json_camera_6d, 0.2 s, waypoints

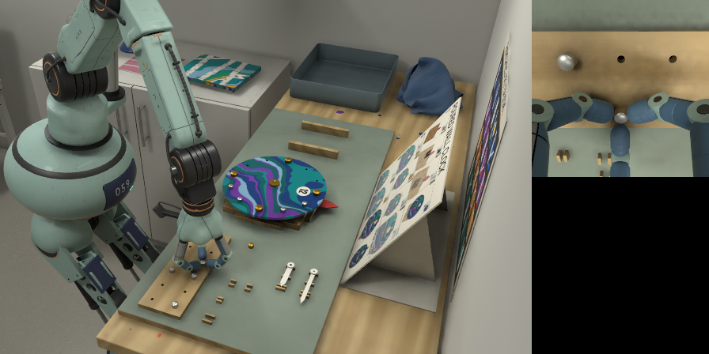R -130 180 1139, -1 82 57, 78 -36 52, 15, tips 0 -15 132, 13 8 132, -14 8 132. Base. Camera 836, 2 -82 -58
{"arm": {"position": [-0.130, 0.180, 1.139], "rotation": [-0.632, -0.451, 0.631, 0.775, -0.357, 0.521], "gripper": 0.015, "thumb": [0.000, -0.015, 0.132], "index": [0.013, 0.008, 0.132], "middle": [-0.014, 0.008, 0.132]}, "base": [0.000, 0.000, 0.000]}

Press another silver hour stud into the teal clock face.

{"arm": {"position": [-0.129, 0.181, 1.139], "rotation": [-0.631, -0.453, 0.629, 0.775, -0.357, 0.521], "gripper": 0.015, "thumb": [0.000, -0.015, 0.131], "index": [0.013, 0.008, 0.132], "middle": [-0.014, 0.008, 0.132]}, "base": [0.000, 0.000, 0.000]}
